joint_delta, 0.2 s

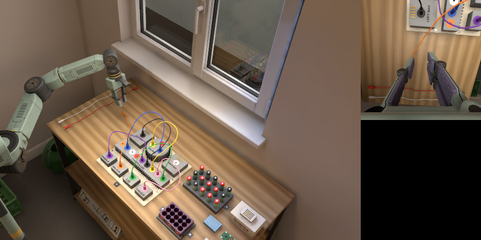R joints -45 100 75 74 75 100 53, 815 33 971, 1 -19 -98, -100 -7 0, 28. Torso joints 616. Base. Camera 74 -1058 2170, 52 47 -71, 71 -71 4

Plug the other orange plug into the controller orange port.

R529479547451555494658500
